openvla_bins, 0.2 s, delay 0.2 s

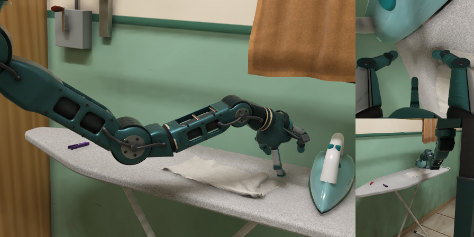R 288 105 1120, 38 67 63, -89 46 5, 85, tips 0 -50 152, 45 26 153, -43 25 152. Camera 1321, 6 -96 -26

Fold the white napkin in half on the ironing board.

128 128 128 128 128 128 144 128 128 128 128 128 128 128 128 128
